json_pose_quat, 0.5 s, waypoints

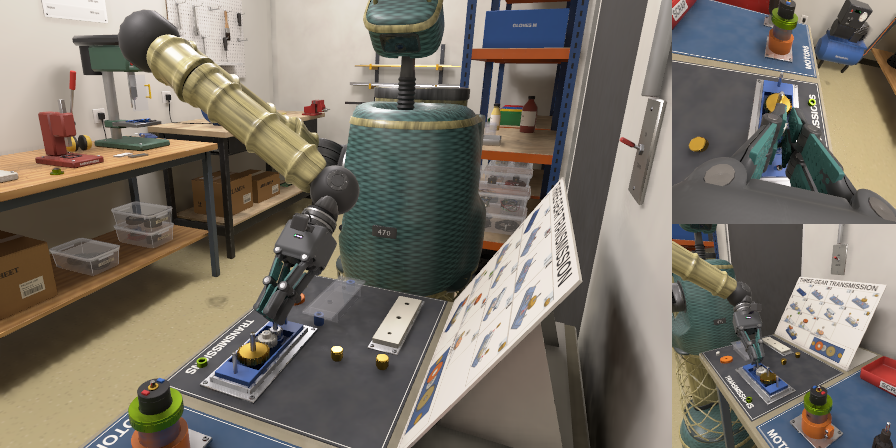R 650 -55 70, 73 -16 -67, -22 -98 0, 7. Camera 1208 270 429, -88 -35 -32, -37 93 1
{"arm": {"position": [0.650, -0.055, 0.070], "rotation": [0.044, 0.908, -0.102, 0.405], "gripper": 0.007}}

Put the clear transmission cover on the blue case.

{"arm": {"position": [0.649, -0.055, 0.074], "rotation": [0.043, 0.908, -0.102, 0.404], "gripper": 0.022}}
